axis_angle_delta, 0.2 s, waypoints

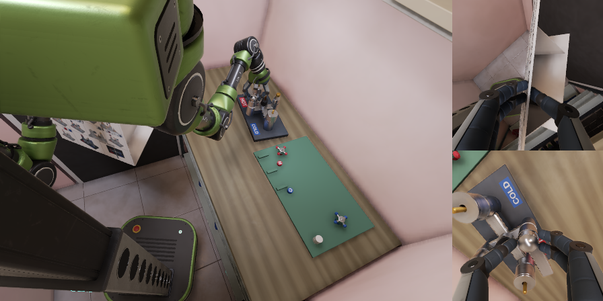R 602 -470 992, 0 0 -100, 13 99 0, 33, tips 0 -26 145, 12 25 146, -12 25 146. L 406 223 1072, -4 29 -96, 94 -32 -13, 0, tips 0 7 144, 12 -6 146, -12 -7 146. Base. Camera -175 -321 1671, 56 -4 -82, 5 -100 8

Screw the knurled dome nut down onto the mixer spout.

right position: 0.0 0.0 0.0; rotation: 0.00 0.00 1.00 15.5; gripper: 2.6; thumb: 0.0 0.3 0.1; index: 0.0 -0.4 0.0; middle: 0.0 -0.4 0.0
left position: 0.0 0.0 0.1; rotation: -0.22 -0.97 -0.05 0.1; thumb: 0.0 -2.5 -1.5; index: 0.0 2.2 -1.3; middle: 0.0 2.3 -1.3
base: 0.0 0.0 0.0
